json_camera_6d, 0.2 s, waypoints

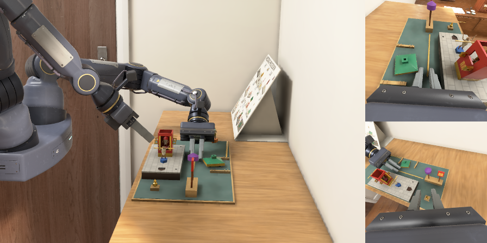R -94 36 1357, 65 62 43, 36 24 -90, 26. L 43 112 1627, -6 81 -58, -100 -3 6, 15. Base. Camera 550, 1 -97 -26
{"right": {"position": [-0.094, 0.036, 1.357], "rotation": [0.665, -0.744, 0.067, 0.363, 0.243, -0.900], "gripper": 0.026}, "left": {"position": [0.043, 0.112, 1.627], "rotation": [-0.031, -0.579, -0.815, -0.998, -0.031, 0.061], "gripper": 0.015}, "base": [0.000, 0.000, 0.000]}

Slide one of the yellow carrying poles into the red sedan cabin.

{"right": {"position": [-0.094, 0.036, 1.358], "rotation": [0.665, -0.744, 0.068, 0.363, 0.242, -0.900], "gripper": 0.026}, "left": {"position": [0.043, 0.112, 1.627], "rotation": [-0.031, -0.579, -0.815, -0.998, -0.031, 0.060], "gripper": 0.010}, "base": [0.000, 0.000, 0.000]}
